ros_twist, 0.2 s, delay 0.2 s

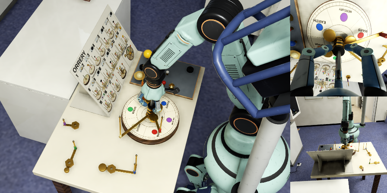R 335 -40 116, 0 -1 -100, 23 97 -1, 37, tips 0 -27 146, 23 12 146, -23 13 146. Base. Camera 113 698 1265, 19 -54 -82, -92 -38 4

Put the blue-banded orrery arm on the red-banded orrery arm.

twist: {linear: {x: 0.001, y: 0.000, z: 0.162}, angular: {x: 0.00, y: 0.00, z: 0.00}}
gripper: {position: 0.040}
thumb: {thumb_x: 0.000, thumb_y: -0.004, thumb_z: 0.005}
index: {index_x: 0.003, index_y: 0.002, index_z: 0.005}
middle: {middle_x: 0.000, middle_y: 0.000, middle_z: 0.000}
cmd_vel: {linear: {x: 0.000, y: 0.000}, angular: {z: 0.00}}
